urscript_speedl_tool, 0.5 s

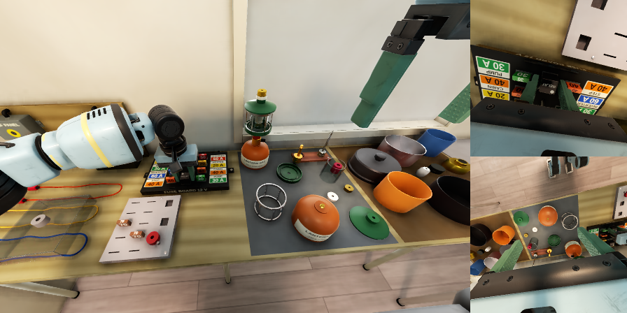R 210 89 172, 0 100 0, -100 0 -8, 110. L -167 409 338, 1 100 0, -100 1 -8, 39. Base. Camera 452, 0 68 73, 100 0 0

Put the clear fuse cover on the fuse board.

speedl(in_tool([0.000, 0.000, 0.000, 0.00, 0.00, 0.00]), a=5) # right
rq_move(0) # right
speedl(in_tool([0.013, 0.034, -0.126, 0.00, 0.00, 0.00]), a=5) # left
rq_move(140) # left
set_base([0.000, 0.000, 0.000])
